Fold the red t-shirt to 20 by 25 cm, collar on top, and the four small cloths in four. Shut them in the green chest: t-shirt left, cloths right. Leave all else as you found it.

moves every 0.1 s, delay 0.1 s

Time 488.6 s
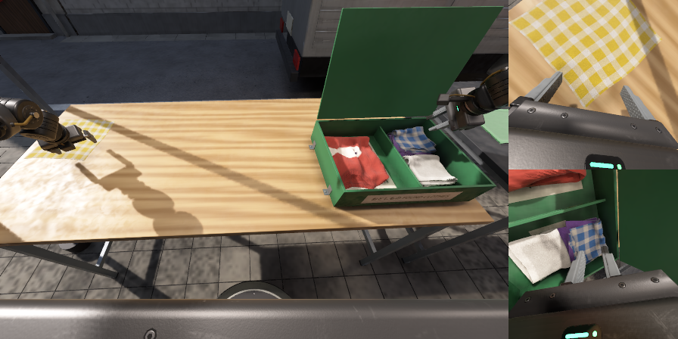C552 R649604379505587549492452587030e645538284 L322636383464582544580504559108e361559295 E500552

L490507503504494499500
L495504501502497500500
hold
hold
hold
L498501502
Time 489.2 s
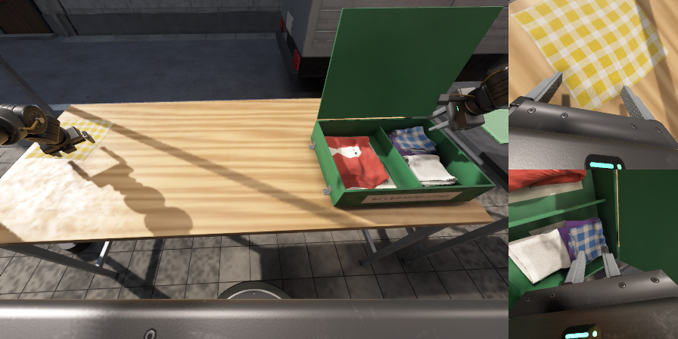C552 R649604379505587549492452587030e645538285 L319639384461581545576500565108e363563297 E500552

L494505507
L491508511500500499500
L491509511
L493508511
Re500500500 L498505514503499498500
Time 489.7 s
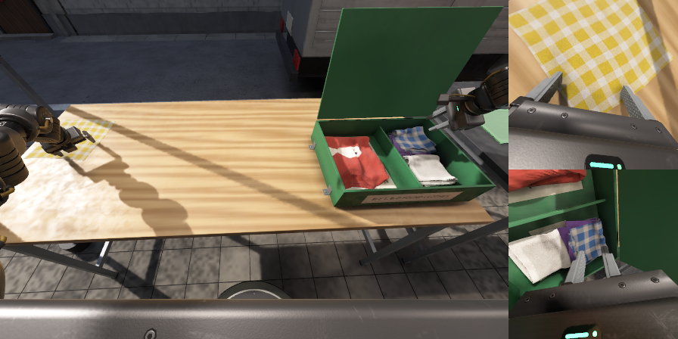C552 R649604379506587549492452587030e645537284 L315642388462581544576499565108e372567305 E500552

L495503508500500500500
R499497501 L495503501
L497506495
hold
L499502499
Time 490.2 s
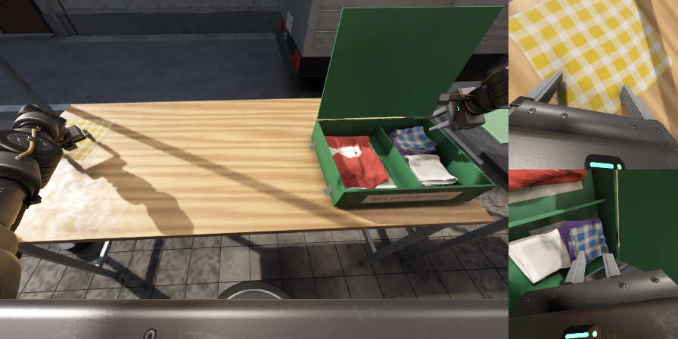C552 R649604379505587549492452587030e645537285 L314642390462581545576499565108e382574311 E500552

L499502500
L500502499
L503503498
L507504495499499499500
L512505492
